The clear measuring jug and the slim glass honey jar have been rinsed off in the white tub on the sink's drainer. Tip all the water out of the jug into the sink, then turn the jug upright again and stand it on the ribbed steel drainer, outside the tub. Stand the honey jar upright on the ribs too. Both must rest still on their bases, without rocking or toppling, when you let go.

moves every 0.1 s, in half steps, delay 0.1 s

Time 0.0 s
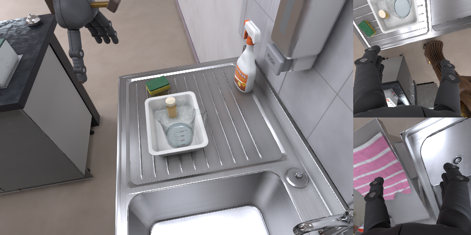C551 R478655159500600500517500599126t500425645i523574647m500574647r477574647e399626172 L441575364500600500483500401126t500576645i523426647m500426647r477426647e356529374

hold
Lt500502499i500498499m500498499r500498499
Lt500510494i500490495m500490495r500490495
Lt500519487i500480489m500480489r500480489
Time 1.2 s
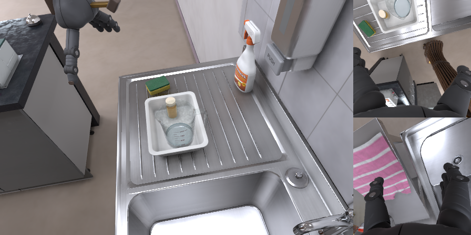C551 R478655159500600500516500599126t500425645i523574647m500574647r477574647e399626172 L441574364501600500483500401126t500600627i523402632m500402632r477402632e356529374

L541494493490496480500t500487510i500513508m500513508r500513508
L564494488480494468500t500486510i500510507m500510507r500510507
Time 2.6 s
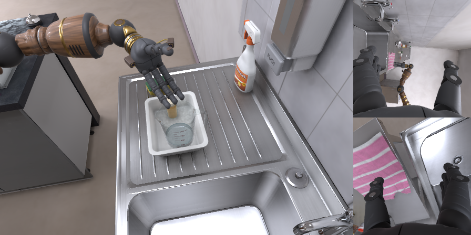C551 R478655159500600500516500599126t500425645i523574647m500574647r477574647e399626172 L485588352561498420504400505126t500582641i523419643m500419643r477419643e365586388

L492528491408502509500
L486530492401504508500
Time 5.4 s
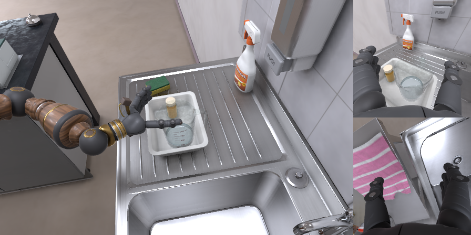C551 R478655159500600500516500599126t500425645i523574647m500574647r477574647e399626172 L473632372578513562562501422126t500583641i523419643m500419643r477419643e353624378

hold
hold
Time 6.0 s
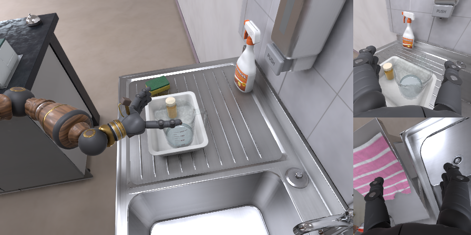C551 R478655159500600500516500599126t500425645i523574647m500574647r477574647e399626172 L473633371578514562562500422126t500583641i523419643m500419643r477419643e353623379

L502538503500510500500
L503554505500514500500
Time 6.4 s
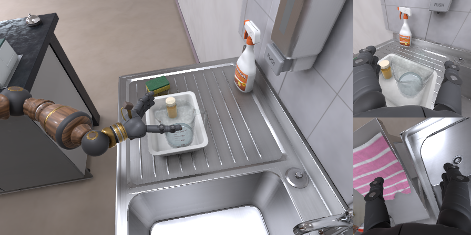C551 R478655159500600500516500599126t500425645i523574647m500574647r477574647e399626172 L474642372583514555555500417126t500583641i523419643m500419643r477419643e349624379

L516554511500512500500
L522538512500508500500
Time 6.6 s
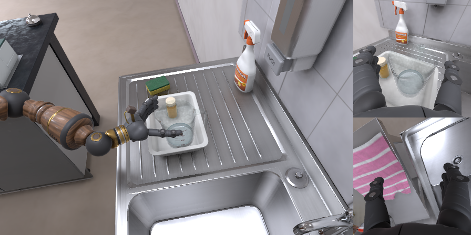C551 R478655159500600500516500599126t500425645i523574647m500574647r477574647e399626172 L475649373586514550550500414126t500583641i523419643m500419643r477419643e347628376

L522524512
L521514510500502500500t500495503i500505503m500505503r500505503
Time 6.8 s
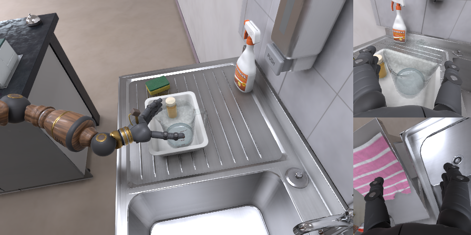C551 R478655159500600500516500599126t500425645i523574647m500574647r477574647e399626172 L478653374587514548548500412126t500583641i523419643m500419643r477419643e348631374

L514506508t500494503i500503501m500503501r500503501
L509502506t500484506i500508503m500508503r500508503
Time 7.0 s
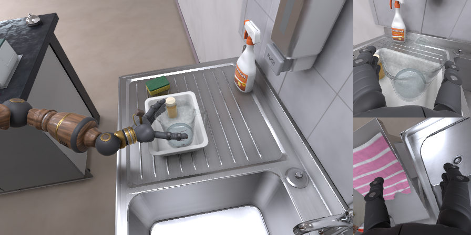C551 R478655159500600500516500599126t500425645i523574647m500574647r477574647e399626172 L480654376587514547548500412126t500581642i523421644m500421644r477421644e348633373

L504500502t500496502i500502501m500502501r500502501
Lt500488504i500507503m500507503r500507503
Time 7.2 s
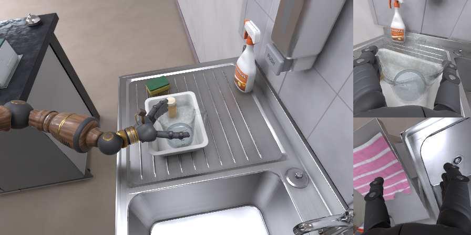C551 R478655159500600500516500599126t500425645i523574647m500574647r477574647e399626172 L481654376587514547548500412126t500574645i523424645m500424645r477424645e349634372

Lt500505498i500499500m500499500r500499500
L498500501t500506497i500507501m500507501r500507501
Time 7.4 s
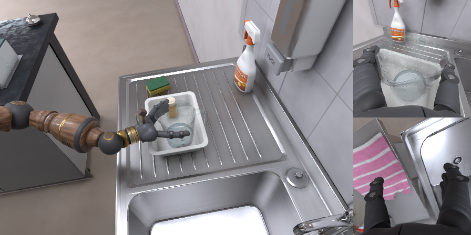C551 R478655159500600500516500599126t500425645i523574647m500574647r477574647e399626172 L481654376587514547548500412126t500572646i523426646m500426646r477426646e349634372

Lt500506498i500502501m500509501r500509501
Lt500489504i500509502m500509502r500509502
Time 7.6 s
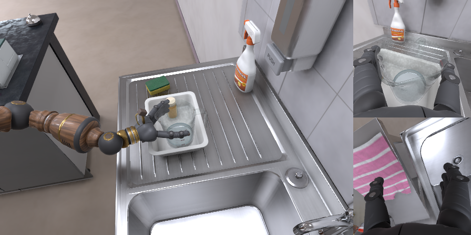C551 R478655159500600500516500599126t500425645i523574647m500574647r477574647e399626172 L481654376587514547548500412126t500576644i523428646m500429646r477429646e349634372

Lt500474508i500514504m500512504r500511504
Lt500464508i500519504m500517504r500515504
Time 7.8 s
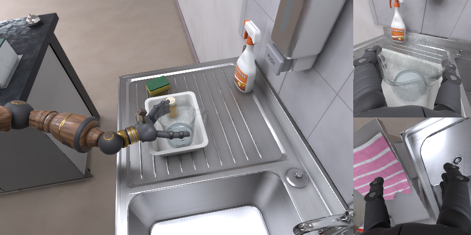C551 R478655159500600500516500599126t500425645i523574647m500574647r477574647e399626172 L481654376587514547548500412125t500575645i523431647m500432647r477433647e349633372

Lm500519504r500517504
L500498500i500521504m500521504r500519503
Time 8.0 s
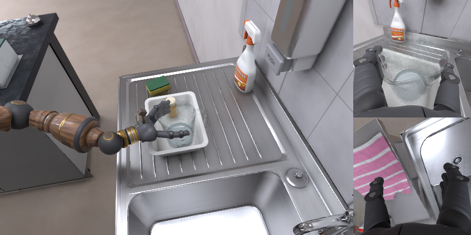C551 R478655159500600500516500599126t500425645i523574647m500574647r477574647e399626172 L481654376587514547548500412122t500571646i523430647m500432647r477433648e349633372

L500488500500498500500
L500476500500494500500
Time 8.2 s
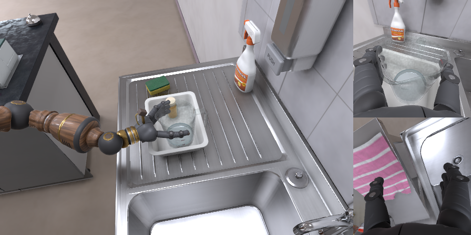C551 R478655159500600500516500599126t500425645i523574647m500574647r477574647e399626172 L481654376587514547548500412122t500571646i523430647m500432647r477433648e349633372

L501454497502490499500
L501432497502486499500
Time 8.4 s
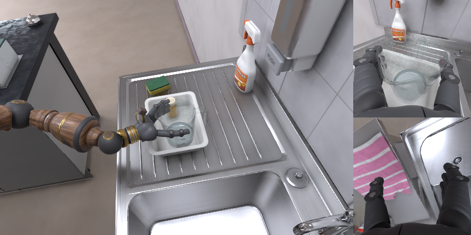C551 R479655159500600500516500599126t500425645i523574647m500574647r477574647e399626172 L481652376585515550551500414122t500571646i523430647m500432647r477433648e350633373

L501424497500484500500
L498430497500484500500
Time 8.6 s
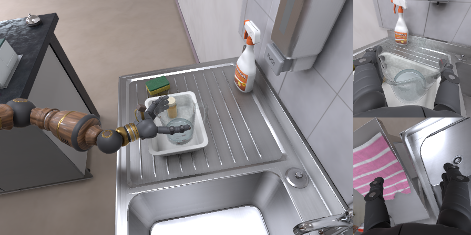C551 R479655159500600500516500599126t500425645i523574647m500574647r477574647e399626172 L481644376582514555555500417122t500571646i523430647m500432647r477434648e353631374

L499448498500486500500
L499466498
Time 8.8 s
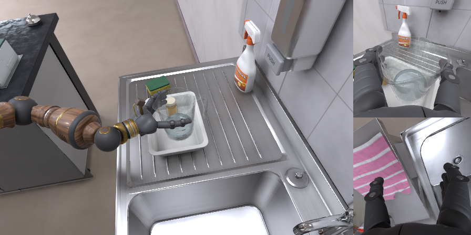C551 R478655159500600500516500599126t500425645i523574647m500574647r477574647e399626172 L481637376579514559560500420122t500571646i523430647m500432647r477433648e356631373

L499482498501496497500
hold
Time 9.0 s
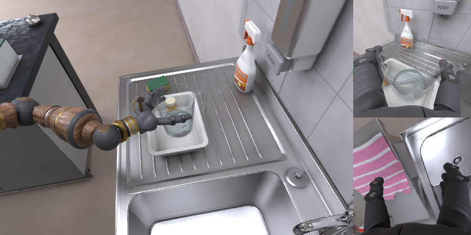C551 R479655159500600500516500599126t500425645i523574647m500574647r477574647e399626172 L481634376578514561562500421122t500571646i523430647m500432647r477433648e357631373

Lt500471506i500522504
hold
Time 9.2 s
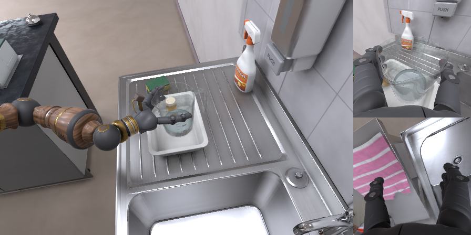C551 R478655159500600500516500599126t500425645i523574647m500574647r477574647e399626172 L481634376577514562562500422122t500571646i523430647m500432647r477434648e357631373

hold
hold
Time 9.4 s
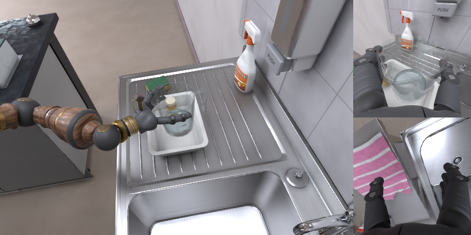C551 R478655159500600500516500599126t500425645i523574647m500574647r477574647e399626172 L481634376577514562562500422122t500571646i523430647m500432647r477434648e357631373

hold
hold
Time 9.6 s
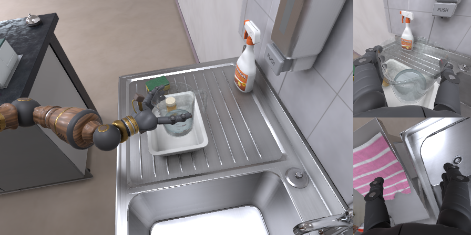C551 R479655159500600500516500599126t500425645i523574647m500574647r477574647e399626172 L481634376577514562562500422122t500571646i523430647m500432647r477434648e357631373

L497496499
hold
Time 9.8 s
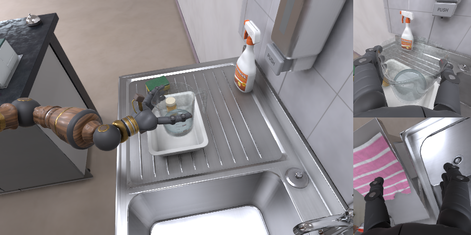C551 R479655159500600500516500599126t500425645i523574647m500574647r477574647e399626172 L481634376577514562562500422122t500571646i523430647m500432647r477434648e357631373

hold
hold
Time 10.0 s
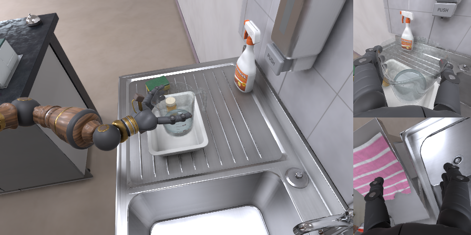C551 R478655159500600500516500599126t500425645i523574647m500574647r477574647e399626172 L481634376577514562562500422122t500571646i523430647m500432647r477434648e357631373

L502496489503502501500
L505494478507504503500t500472506i500523504
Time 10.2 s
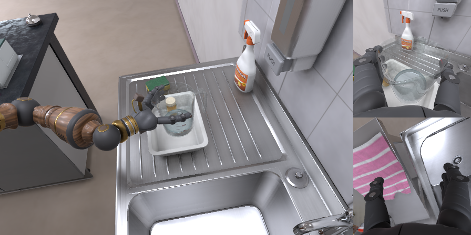C551 R478655159500600500516500599126t500425645i523574647m500574647r477574647e399626172 L481634376577514562562500422122t500571646i523430647m500432647r477434648e357632372

L511494462510506505500
L517492444514508508500
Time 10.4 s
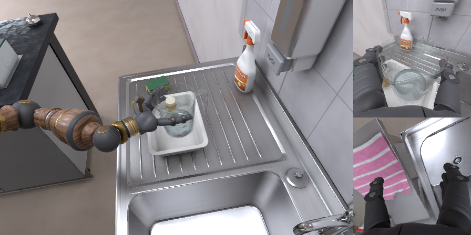C551 R478655159500600500516500599126t500425645i523574647m500574647r477574647e399626172 L482633373578513561561504421122t500571646i523431647m500432647r477434648e358636369

L522490427520510509500
L527488412523514509500
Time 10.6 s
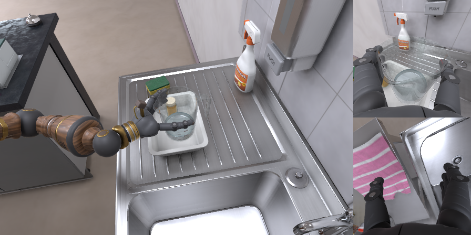C551 R478655159500600500516500599126t500425645i523574647m500574647r477574647e399626172 L484633366580512559558511419122t500571646i523431647m500432647r477434648e360644360

L530488405525514510500
L529488404526514512500
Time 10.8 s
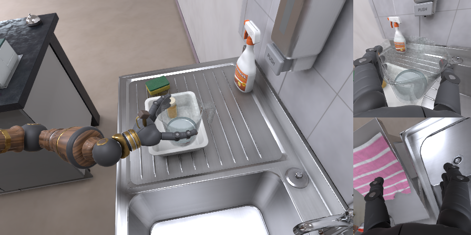C551 R479655159500600500516500599126t500425645i523574647m500574647r477574647e399626172 L487632356582510556553520418122t500572646i523431647m500432648r477434648e363652349

L529488404526516512500
L529488404526516512500
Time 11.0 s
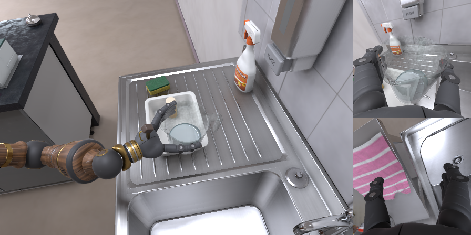C551 R479655159500600500516500599126t500425645i523574647m500574647r477574647e399626172 L491631345585509553548531418122t500572646i523431647m500432648r477434648e366658336

L528490406526516512500
L528494411529516512500
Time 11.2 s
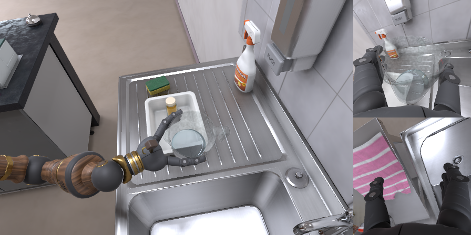C551 R479655159500600500516500599126t500425645i523574647m500574647r477574647e399626172 L494630335587508548542541419122t500572646i523431647m500432648r477434648e368662324

L524508423532514513500
L519524436534510512500
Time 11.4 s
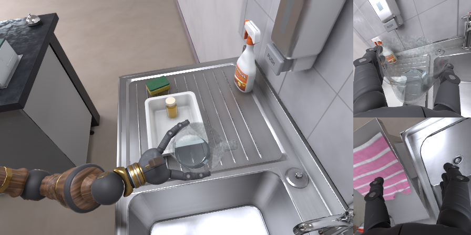C551 R479655159500600500516500599126t500425645i523574647m500574647r477574647e399626172 L497630325589506544535552422122t500572646i523431647m500433648r477434648e370663315

L513542454536508512500
L509558470539508513500
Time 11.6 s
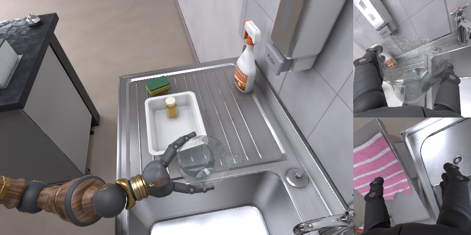C551 R479655159500600500516500599126t500425645i523574647m500574647r477574647e399626172 L499633319590505542530563429122t500572646i523431647m500433648r477434648e369664308

L505566482541506512500
L502562489542504511500t500472506i500523504r500517503
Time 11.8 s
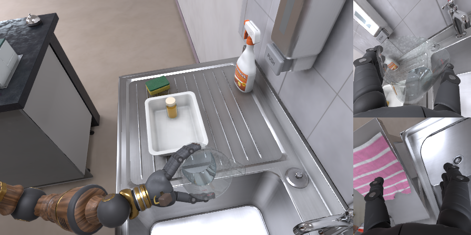C551 R479655159500600500516500599126t500425645i523574647m500574647r477574647e399626172 L500640316591503541525575439122t500572646i523431647m500433648r477434648e366665306

L502550489542502511500
L503536486542502511500
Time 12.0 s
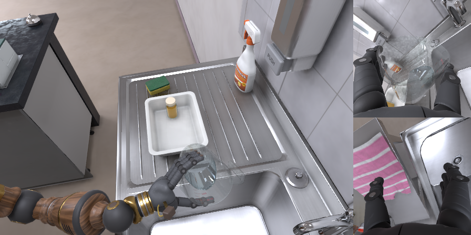C551 R479655159500600500516500599126t500425645i523574647m500574647r477574647e399626172 L501647315592500540521585451122t500572646i523432647m500433648r477435648e365666305

L502518485541502512500
L501508483540502510500
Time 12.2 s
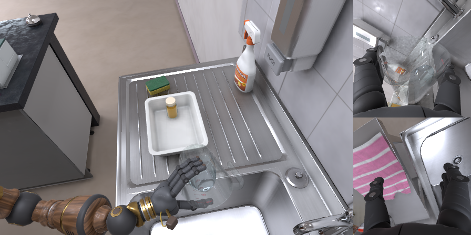C551 R479655159500600500516500599126t500425645i523574647m500574647r477574647e399626172 L501651313592498539517592465122t500573646i523432647m500433648r477435648e364666304

L503500482540500510500
L504498481542500511500
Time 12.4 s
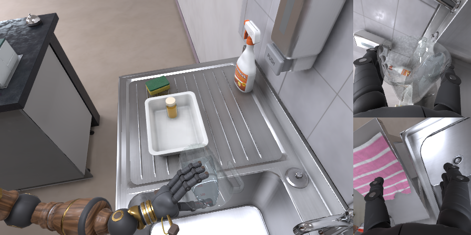C551 R479655159500600500516500599126t500425645i523574647m500574647r477574647e399626172 L502651311592496538514596476122t500573645i523432647m500433648r477435648e364666303

L505494478542500511500t500465506i500518503m500517502r500515502
L504494476542500511500
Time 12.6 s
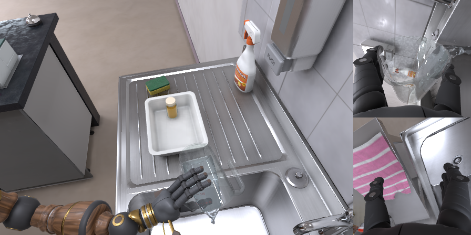C551 R478655159500600500516500599126t500425645i523574647m500574647r477574647e399626172 L502651309592493537509599496122t500573645i523432647m500433648r477435648e365666300

L504492476542500511500
L504490476541500509500
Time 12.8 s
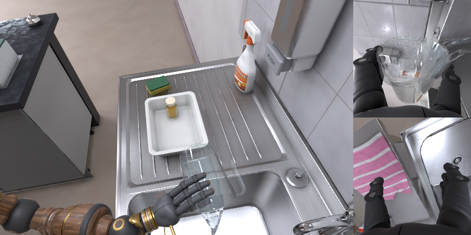C551 R479655159500600500516500599126t500425645i523574647m500574647r477574647e399626172 L503651306593491536505599512121t500571646i523431647m500432647r477434648e365666298

L503490479536500508500
L504492483529502508500
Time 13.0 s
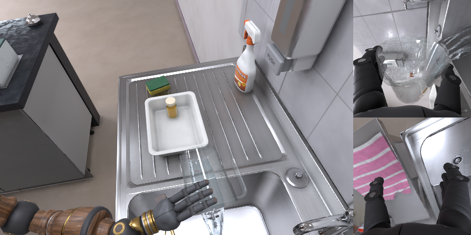C551 R478655159500600500516500599126t500425645i523574647m500574647r477574647e399626172 L504650303593489535502596527121t500571646i523430647m500432647r477434648e365666297

L502494489520502506500
L501496494514500503500
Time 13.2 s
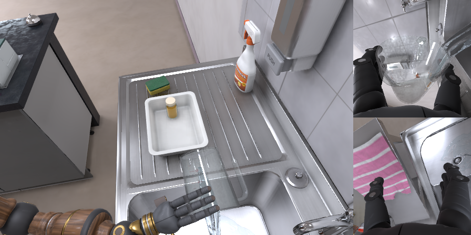C551 R478655159500600500516500599126t500425645i523574647m500574647r477574647e399626172 L504649302594488533499593536121t500571646i523430647m500432647r477434648e365666296

L501498497
hold
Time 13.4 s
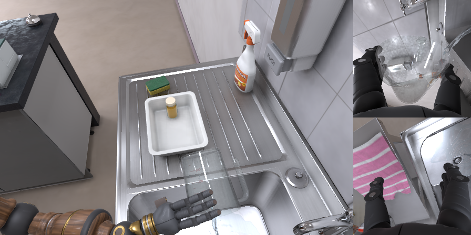C551 R478655159500600500516500599126t500425645i523574647m500574647r477574647e399626172 L504649301594487533498592540121t500571646i523430647m500432647r477434648e366665296

hold
hold
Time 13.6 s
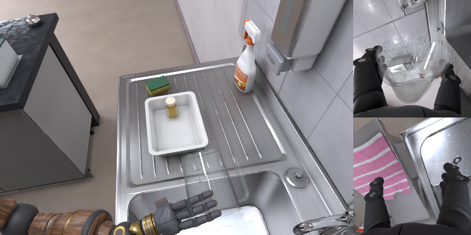C551 R478655159500600500516500599126t500425645i523574647m500574647r477574647e399626172 L504649301594487533498592540121t500571646i523430647m500432647r477434648e366665296

hold
hold
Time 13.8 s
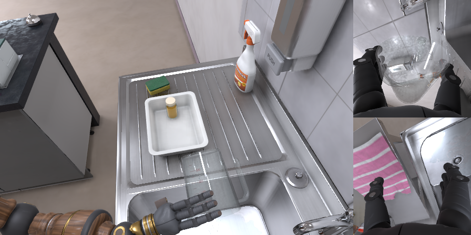C551 R478655159500600500516500599126t500425645i523574647m500574647r477574647e399626172 L504649301594487533498592540121t500571646i523430647m500432647r477434648e366665296

hold
L498498504493500497500
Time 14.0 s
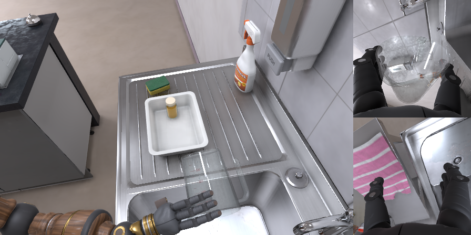C551 R478655159500600500516500599126t500425645i523574647m500574647r477574647e399626172 L504649301594487533498592540121t500571646i523430647m500432647r477434648e366665296

L496498509485500495500
L495500518471500492500
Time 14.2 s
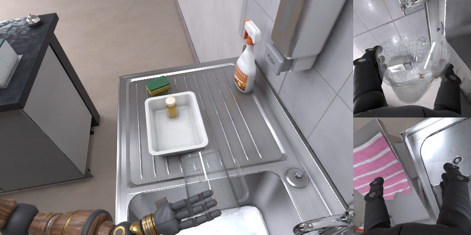C551 R478655159500600500516500599126t500425645i523574647m500574647r477574647e399626172 L504649302593487533500593536121t500571646i523430647m500432647r477434648e366666297

L493500526459500488500
L499496539448498486500
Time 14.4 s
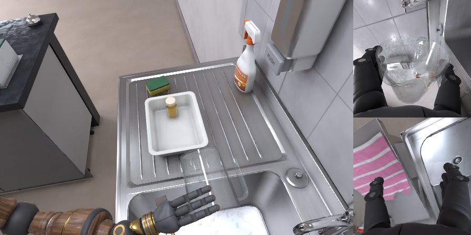C551 R478655159500600500516500599126t500425645i523574647m500574647r477574647e399626172 L504649304593489535503597524121t500571646i523430647m500432647r477434648e365666298

L507490552440496481500
L522480564437494476500
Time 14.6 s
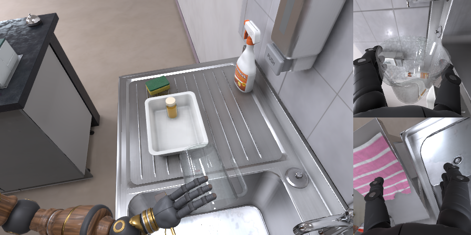C551 R478655159500600500516500599126t500425645i523574647m500574647r477574647e399626172 L504649309592491538509600503121t500571646i523430647m500432647r477434648e367665302

L534474576437492476500
L544466584438490473500
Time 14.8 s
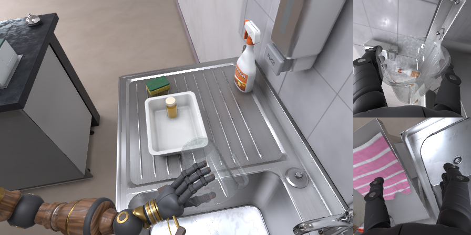C551 R478655159500600500516500599126t500425645i523574647m500574647r477574647e399626172 L506647314591492541516598485121t500571646i523430647m500432647r477434648e369665304

L550462589440486472500
L552460590440486472500
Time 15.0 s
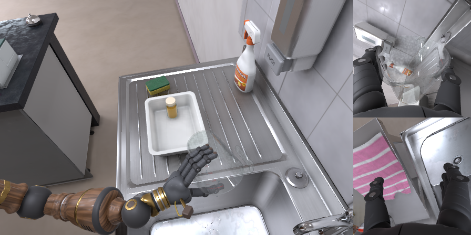C551 R478655159500600500516500599126t500425645i523574647m500574647r477574647e399626172 L512643326588494547529586458121t500571646i523430647m500432647r477434648e379660312

L551460591440486472500
L546466591441488474500
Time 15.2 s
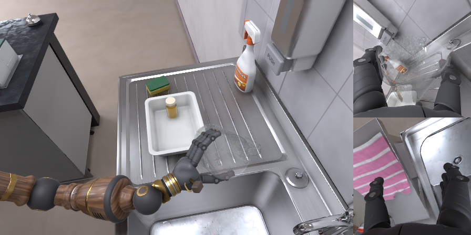C551 R478655159500600500516500599126t500425645i523574647m500574647r477574647e399626172 L517640334586496552537575445121t500571646i523430647m500432647r477434648e383658314

L541476595447488477500
L532490598454490480500
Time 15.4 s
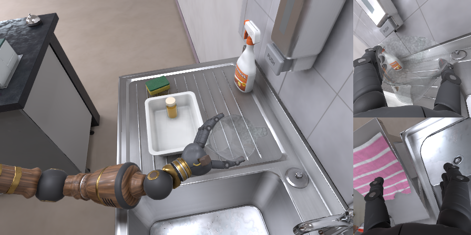C551 R479655159500600500516500599126t500425645i523574647m500574647r477574647e399626172 L523636347582501557548551429121t500571646i523430647m500432647r477434647e393650321

L521504600460492483500
L512520601470494486500
